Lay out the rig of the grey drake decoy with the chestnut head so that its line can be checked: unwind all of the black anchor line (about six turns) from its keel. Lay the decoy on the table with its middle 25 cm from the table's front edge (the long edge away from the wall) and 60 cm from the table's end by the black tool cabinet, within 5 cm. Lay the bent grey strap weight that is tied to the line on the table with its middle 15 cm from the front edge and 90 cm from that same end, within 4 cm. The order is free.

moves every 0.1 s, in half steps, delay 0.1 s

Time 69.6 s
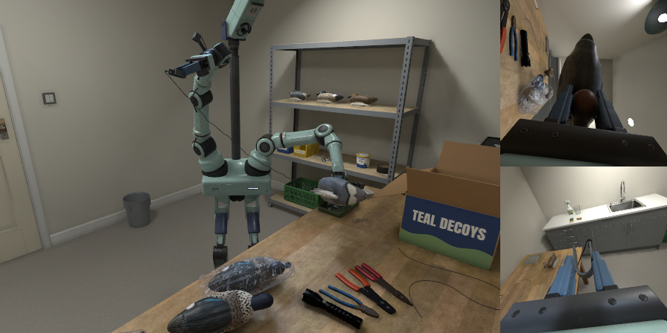C518 R440504533446528421418506558030e440535629 L583607523474478406497403524038e595585646

R532496541500508500500 L537452431475462505500
R532504539501508498500 L537450438474462502500
R533510537501508498500 L535452444474460502500
R532518534501510498500 L535452451473460501500
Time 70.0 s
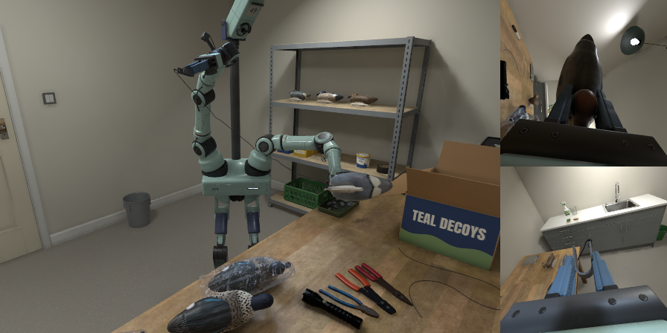C518 R446504540443528423421506561030e443534631 L590600511497465407492407536038e593594637

R531524533502510497500e514496515 L535454459474460499500
R529534532504510498500 L535454466474460499500
R527542531505510496500 L535456470476460500500
R525552531506512495500 L533458476477458499500
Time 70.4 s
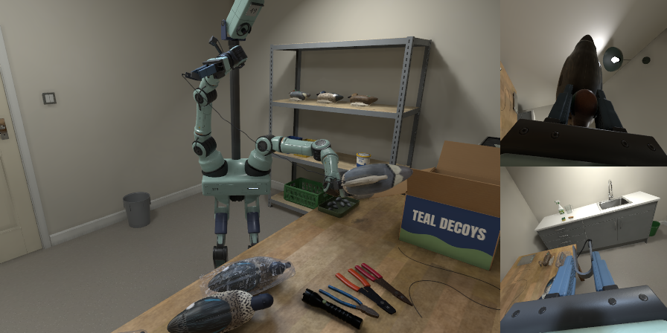C518 R452509546439530427425506565030e445533634 L597593504519452414482413545038e588600628

R525560531506512495500 L534458482477458499500
R525574534509514494500 L534460489478458500500
R527586535510514492500 L536460493480458501500
R526604537511516491500 L536460498482460502500
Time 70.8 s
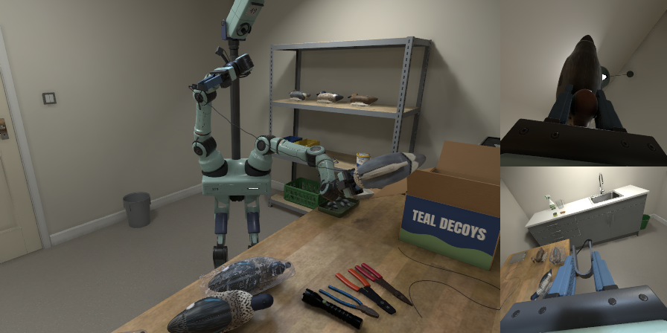C518 R456520551434535433430506571030e444532635 L603586501539442429470419550038e579606617

R524618536511516491500 L535458502485464504500
R520630531513514492500 L533458505487474508500
R521634526514512490500 L531458504488482511500
R521634522512510489500 L529460503489492512500
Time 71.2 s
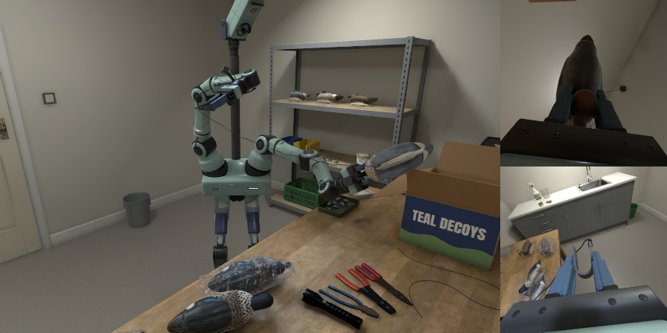C518 R461540557431542441437504577030e443532636 L609580501555439443463421549038e569608609

R521636519512510489500 L524462500491498513500
R520636513510508490500 L521464497493504514500
R522636510510506490500 L516462494492508516500
R522636503510504490500 L513464492492514516500
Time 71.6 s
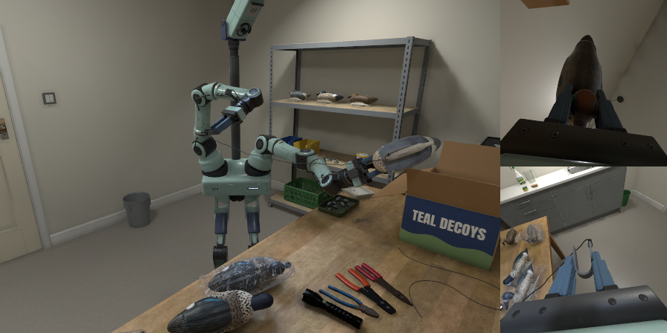C518 R464564560431550448441503581030e443533633 L614574500561441446470420552038e564606605

R523634499510504490500 L509468487493518514500
R523634491510502490500 L506470485495522514500
R523632484507500490500 L504472483495526514500
R520632475507498490500 L500472483497532512500
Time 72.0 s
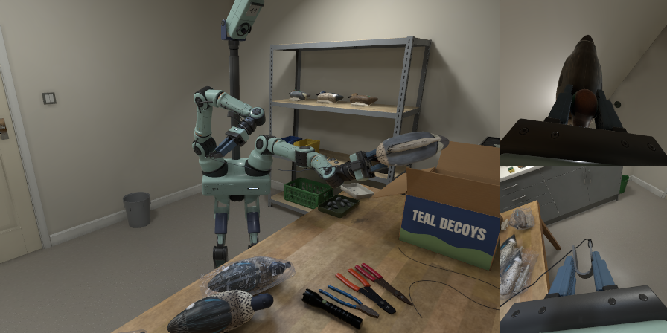C518 R468588559433557453443502582030e446536628 L616568498560446441483420557038e564602605

R514630466507498490500 L498476482499536512500
R506622456507496490500 L497478483502538508500
R496610449504496491500e520536460 L496484488504540508500
R489586449503494492500 L496490495505536503500
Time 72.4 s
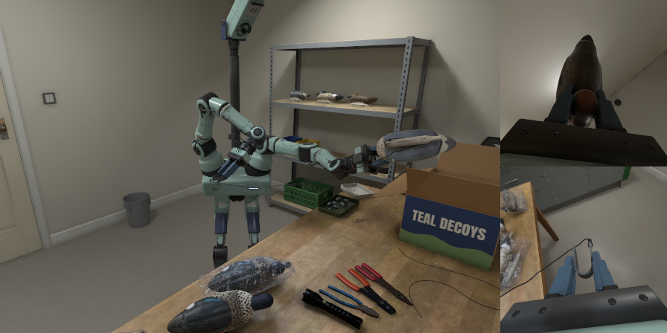C518 R471611553437562454442502582030e451543620 L615564494550450429502419559038e568598608

R484564455 L496496502504528501500
R487536469 L498500503503516499500
R493516486501498498500
L499498502498502499500
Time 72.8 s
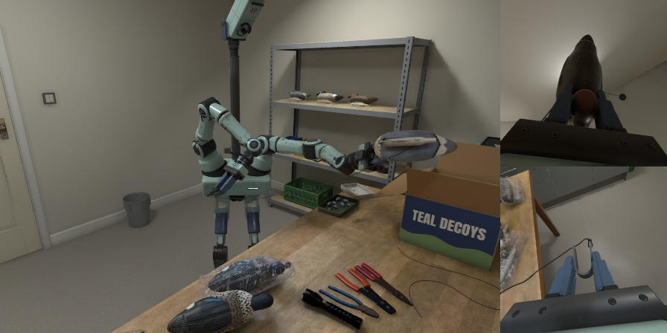C518 R468621546440565453441502580030e453547615 L615564494538453420512417554038e574596613

hold
hold
hold
hold
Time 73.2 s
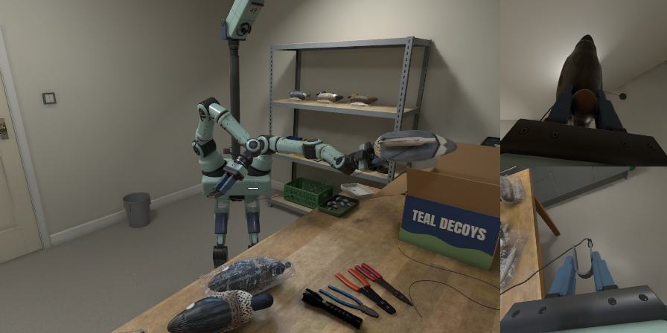C518 R468621546440565453440502580030e452548615 L615564494537453420512417554038e575596614

hold
hold
hold
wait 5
R484506484 L498498506498508496500
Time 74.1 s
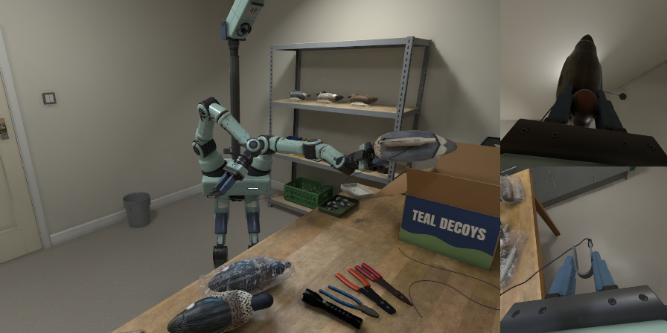C518 R468621546440565453440502580030e452548615 L615564494537453420512417555038e575596614

R465510466500498500500 L497500512499518494500
R436510445 L494506523501526491500
R417504434500496500500 L490512532503530488500
R401498425500496500500 L486520541504532483500
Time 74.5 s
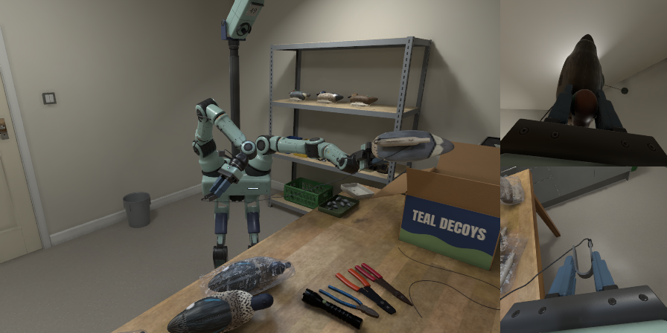C518 R461623539440565453440502580030e450548613 L614565496527452416515416552038e578595617

R395494424500494500500 L484522549506534480500
R392494424499494502500 L481526557507536478500
R391492426497494501500 L479526563507536478500
R389490429497494501500 L474528570507536478500
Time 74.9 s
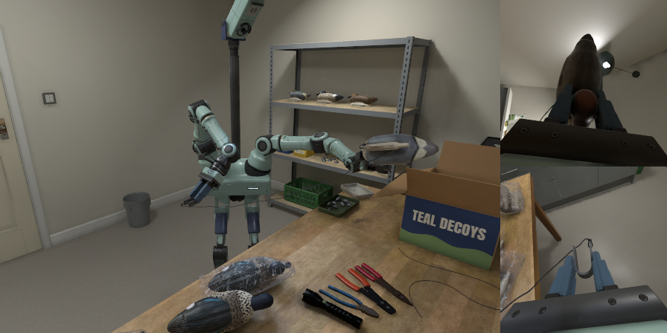C518 R443622526442565451437502578030e442550611 L611569505503455411515412545038e586591627

R387486431497492501500 L472528577506538480500
R390486435497492501500 L467528584505540482500
R393486437497492501500 L463530591507540483500
R398486440496492502500 L459530596506540485500
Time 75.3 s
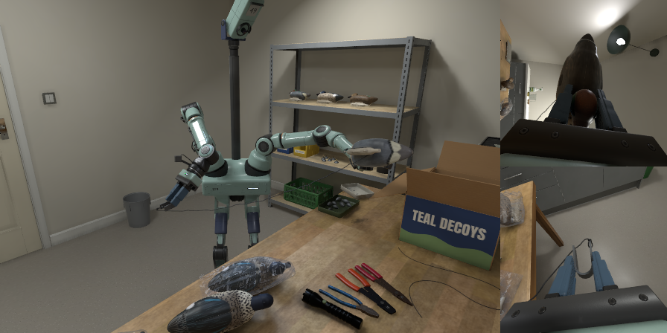C518 R424620514444564448434503575030e433552608 L606574518476461411513408537038e591585638

R401484443496492502500 L457530599505542486500
R408484447496492502500 L453528601503544488500
R413482450496492499500 L449526603501544488500
R419480455494492501500 L445524606500544490500
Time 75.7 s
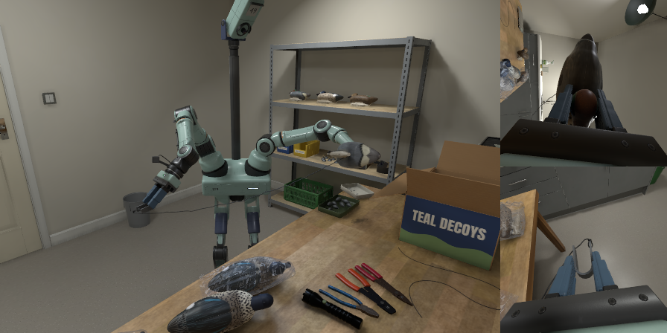C518 R407618503446563444430503572030e426555606 L598580535451468419513405530038e593580647

R424478458494492501500 L441526608500544493500
R432476461494490501500 L439524608499544494500
R440474464494490501500 L437522607499546494500
R448472467493492503500 L435520606498546496500
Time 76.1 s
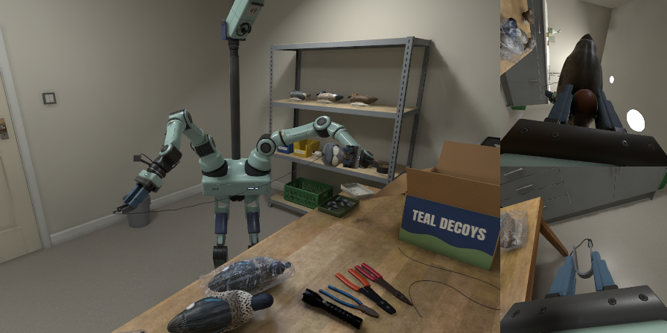C518 R394614496448561440427505568030e420559604 L588585554430472434515404524038e594576653

R454470469493492503500 L434520605497546498500
R463466470493492503500 L432520604497546501500e501492523
R470462473493492503500 L429518601497546501500e501492520
R481456475492492504500 L427516600498546499500e498488518
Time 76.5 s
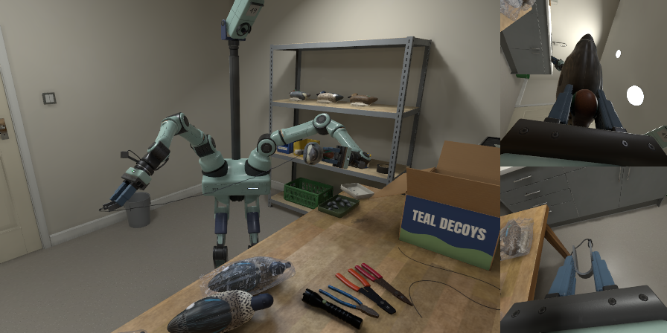C518 R386609490451558435423506564030e416563603 L576590572414475456518404520038e594573657

R487448477492494504500 L427518598498544499500
R493434481491494506500 L430524593500542493500
R500420486491496506500 L433530588503540488500
R507402493492496509500 L443538577507534478500
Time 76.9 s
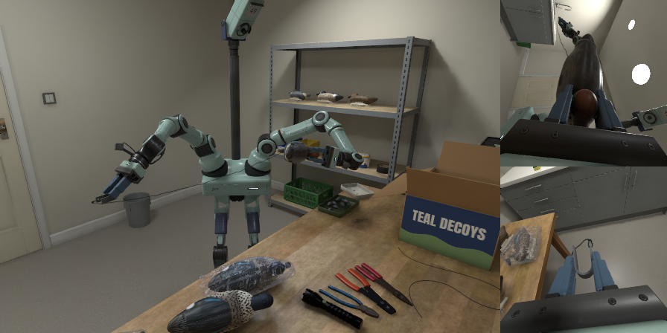C518 R384599487452554431421507561030e416565602 L563594589404479480519403514038e593570660

R513388502490498510500 L451544566512528472500
R518376512490500510500 L464546550512518467500
R523370520490502510500 L476548535515510464500
R523370527490504510500 L489546519515500464500e474460506
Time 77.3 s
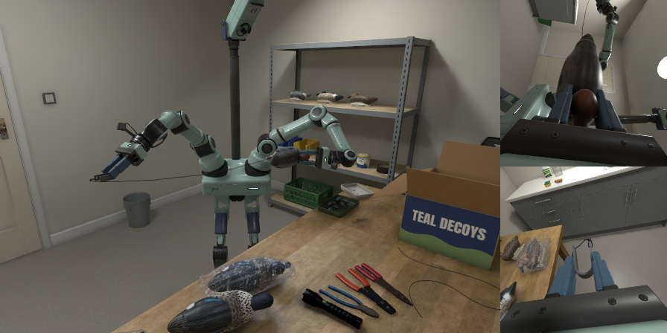C518 R386580487450547427420506559030e417561604 L555602600400498495502400504038e589563660

R524372533490504510500 L499544509516494462500e474462506
R524372540492504512500 L507540500514486466500
R523374545492506512500 L514536490510480468500
R520380550492508512500 L523530480508474474500
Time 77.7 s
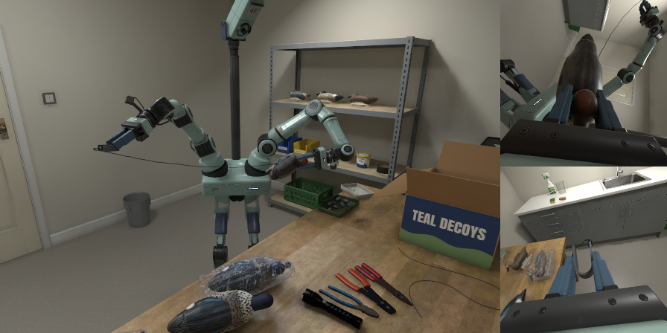C518 R390557493445540426421504561030e421554608 L555610601403521491479402495038e584556661

R517388550492508512500 L531524473505470479500
R512406547493508510500 L530514470502470487500
R509428537494506508500 L525508474497472493500
R501458523 L517504482
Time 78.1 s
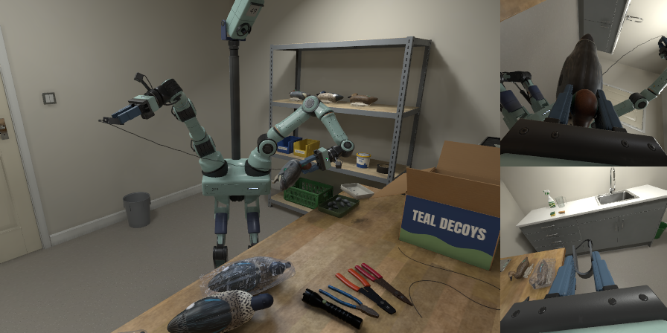C518 R393539502439533427424502564030e424548613 L560614596409534475468406488038e580551662

hold
L502500497501498503500
hold
R500500500 L500498500
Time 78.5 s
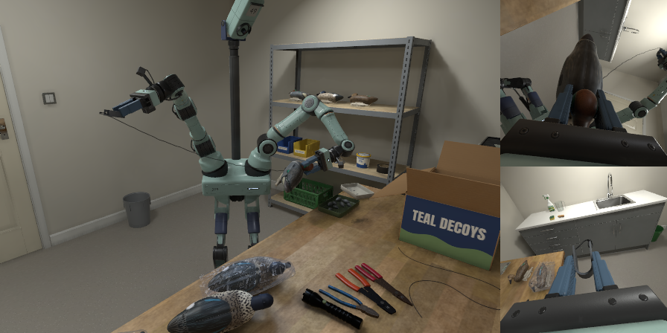C518 R393535503438531428424501565030e424547614 L561614595411534470468406487038e580550663

L500498500501500503500
hold
L500498500
hold
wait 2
